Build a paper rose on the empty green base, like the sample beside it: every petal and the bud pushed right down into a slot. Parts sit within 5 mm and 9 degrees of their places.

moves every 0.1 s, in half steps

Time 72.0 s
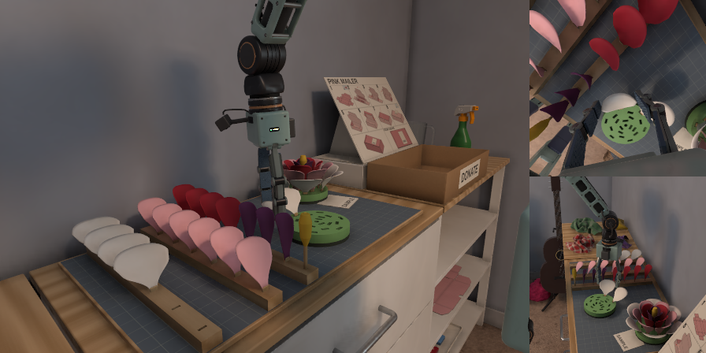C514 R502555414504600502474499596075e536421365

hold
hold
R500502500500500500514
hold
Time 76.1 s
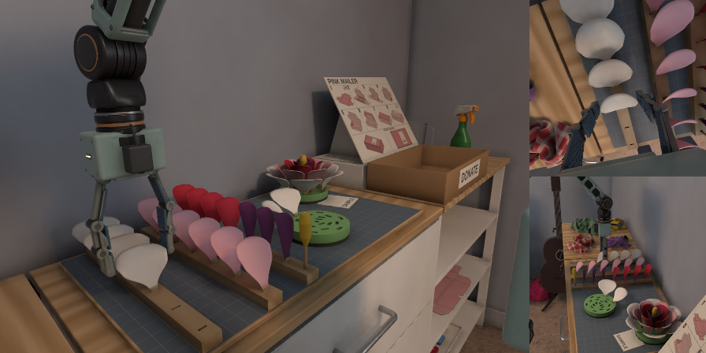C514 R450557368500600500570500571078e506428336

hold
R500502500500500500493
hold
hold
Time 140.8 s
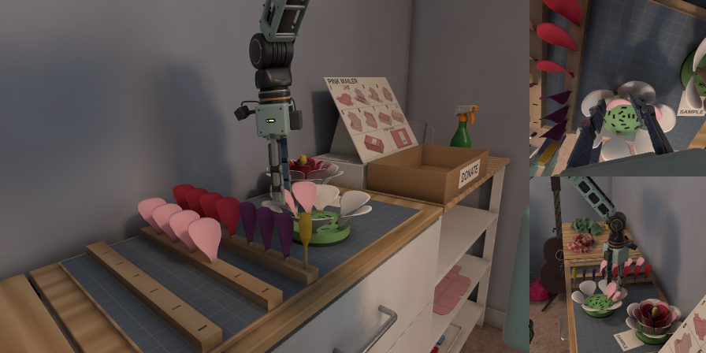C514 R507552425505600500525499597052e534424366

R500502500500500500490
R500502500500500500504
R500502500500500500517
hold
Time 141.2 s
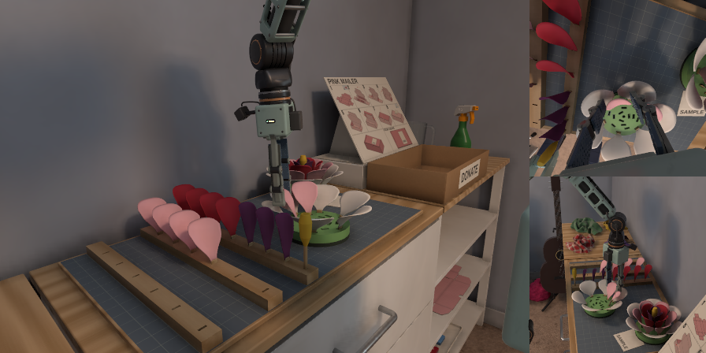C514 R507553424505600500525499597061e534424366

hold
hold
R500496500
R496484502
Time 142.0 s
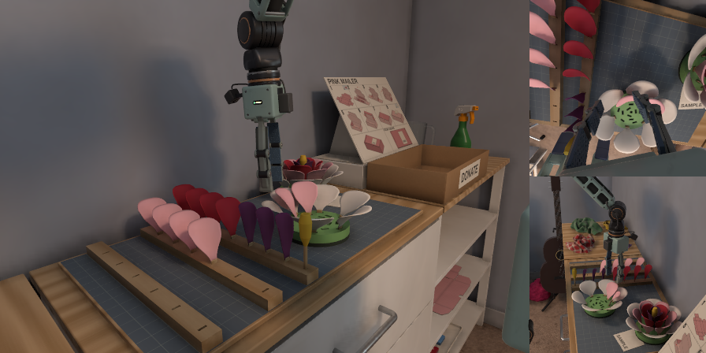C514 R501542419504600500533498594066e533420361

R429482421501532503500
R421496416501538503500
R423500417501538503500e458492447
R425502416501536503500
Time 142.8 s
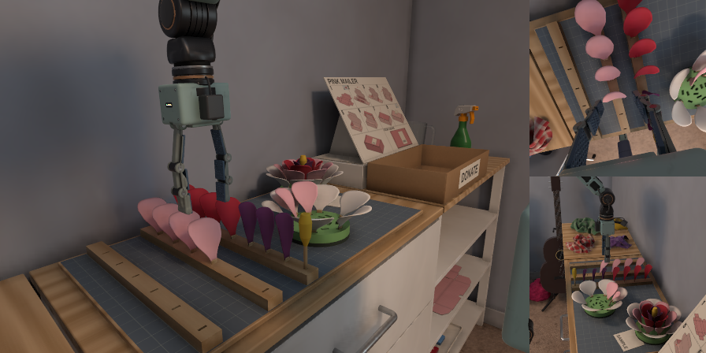C514 R473543389500600500570500572066e519416340

R486510484499502502500
hold
R500502500500500500500
hold
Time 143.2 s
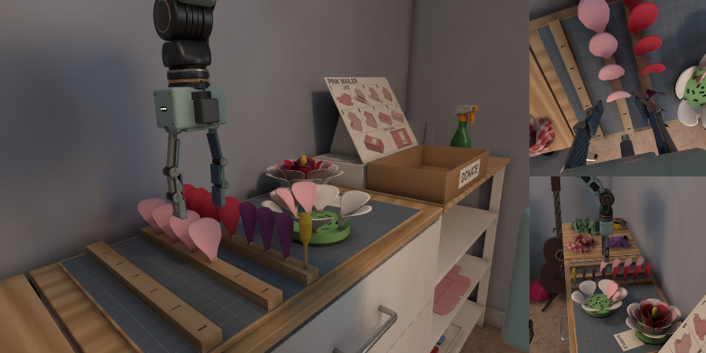C514 R471544387500600500571500571066e518417340

hold
hold
R500520500500500500511
R500542500
R502548501
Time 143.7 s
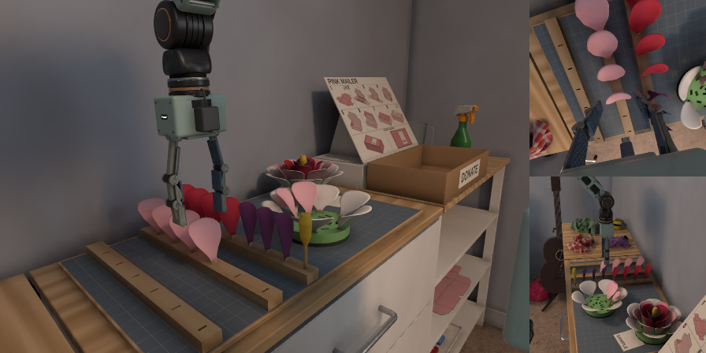C514 R471548387500600500571500571073e516419341

R501540503
R500522500
R500508500
hold
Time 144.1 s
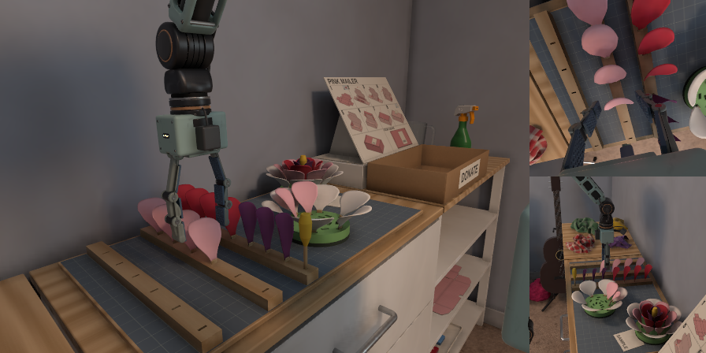C514 R471554387500600500570500571077e515422343

hold
R500500500500500500476
hold
hold
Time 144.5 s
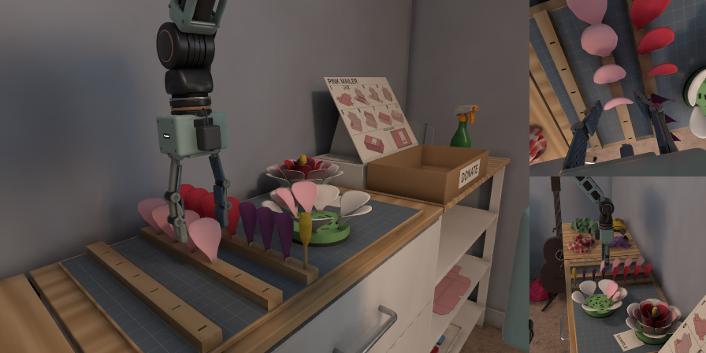C514 R471554387500600500570500571066e515422343

hold
hold
hold
R500500500500500500493
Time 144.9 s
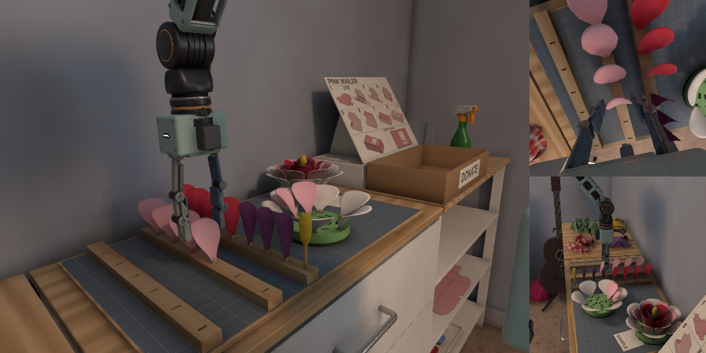C514 R471554387500600500570500571055e515422343

hold
hold
hold
hold
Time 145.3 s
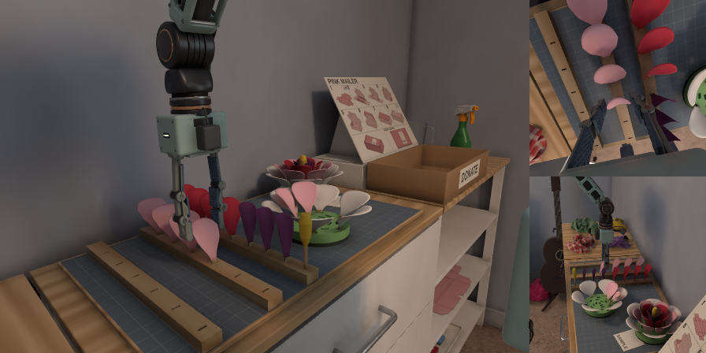C514 R471554387500600500570500571051e515421343

R500498500
hold
R500498500
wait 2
R500498500
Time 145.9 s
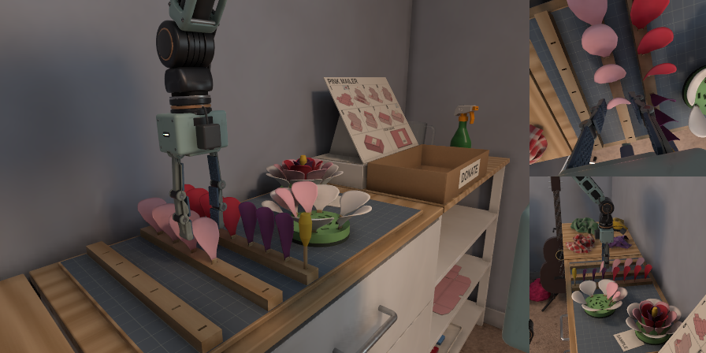C514 R471553387500600500570500571050e515421342

hold
R500498500
hold
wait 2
R499480502
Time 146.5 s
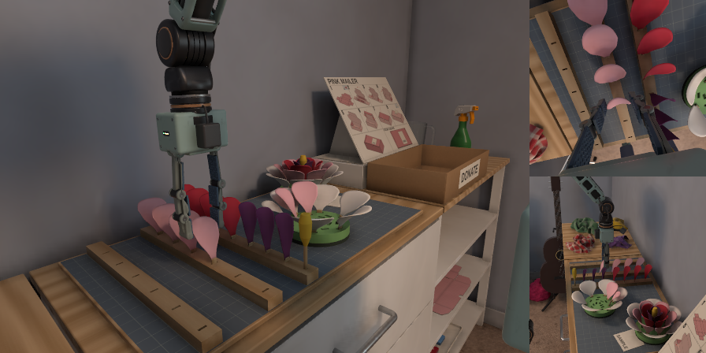C514 R471553387500600500570500571050e515421342

R502458501500498500500
R505426503500484500500
R515406507500468500500
R531406515499450502500
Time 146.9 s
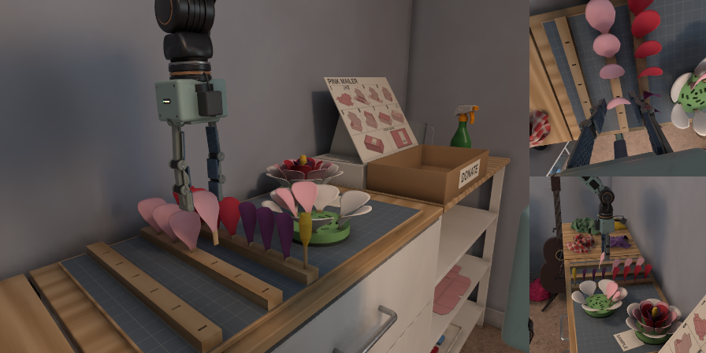C514 R473538388500600501561500579050e522413339

R547422523499434502500
R560442529499426502500
R568464532500424500500
R574480536500420500500
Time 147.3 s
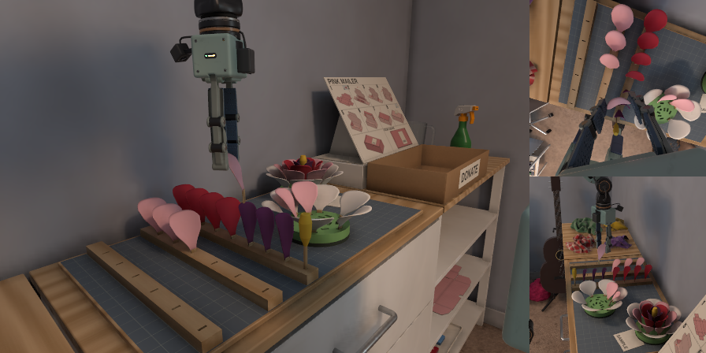C514 R485525394498600501513500599050e536405341

R576494537499422502500
R579506539499422502500
R579516539499424502500
R574540536499428502500e527510536
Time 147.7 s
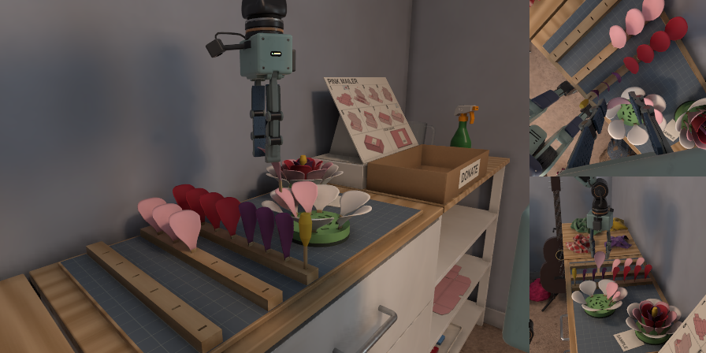C514 R502526402497600499457500590050e547403346

R567562533499436502500
R544572521500456500500
R520568510500480500500
R504552500
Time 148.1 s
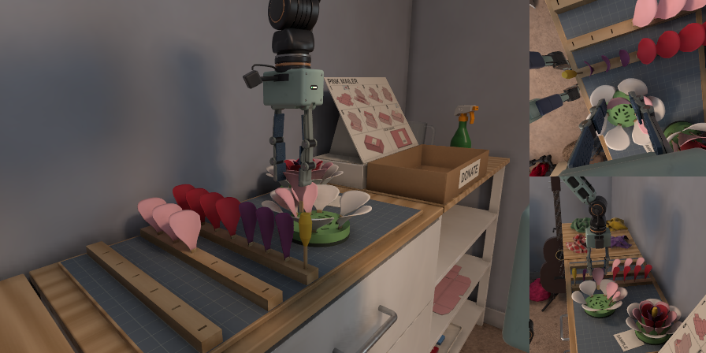C514 R512540407497600498430500571050e548409356

R500530500501498498500
R501512498
hold
hold
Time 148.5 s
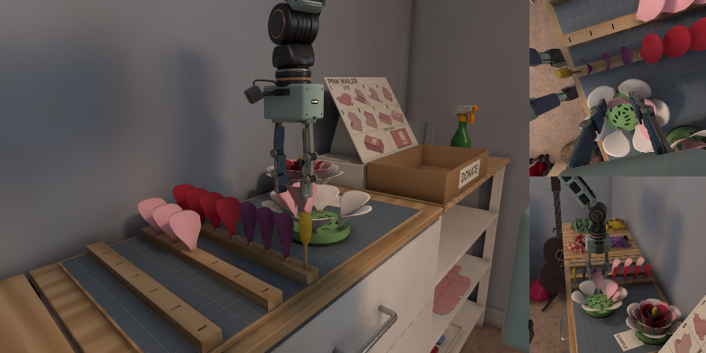C514 R512544407498600498429500570050e547410358

hold
hold
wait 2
R504506505
R507514507
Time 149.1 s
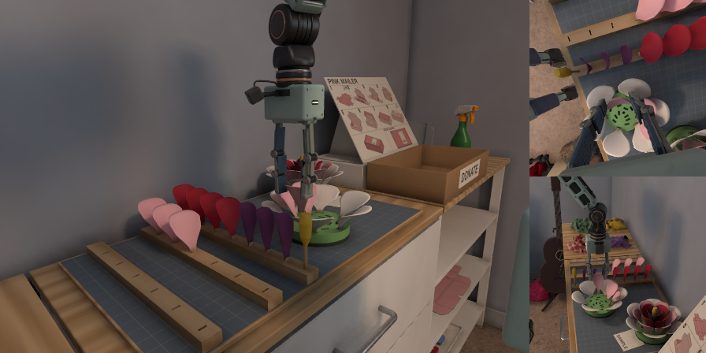C514 R513545407498600498429500570050e547411358

R506514506
R502512501
R500510500
R500510500
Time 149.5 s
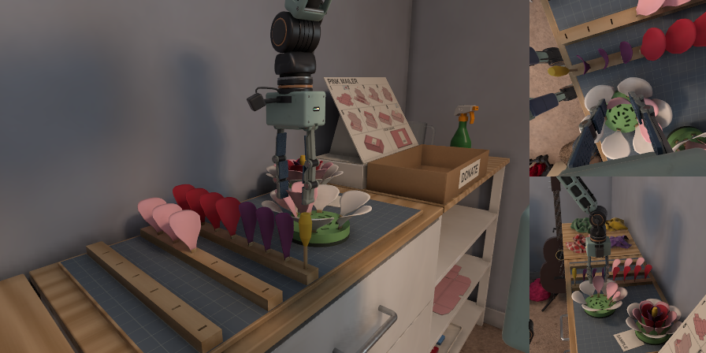C514 R513548408498600498429500570050e547412360

R500508500
R498512499
R496520495505500496500
R494524494510500492500
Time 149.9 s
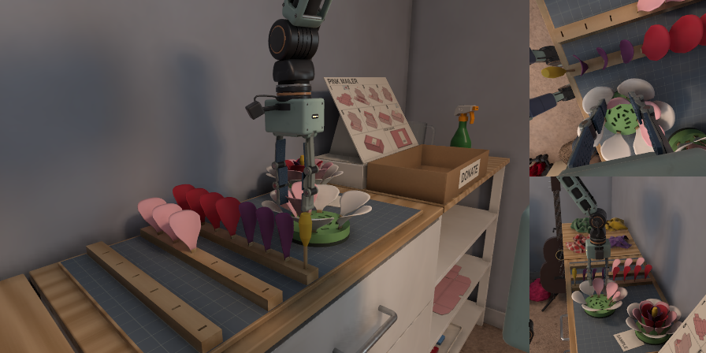C514 R513550408499600499429500570050e545413361

R494516494509500494500
R498506499
hold
R502502501500500500490
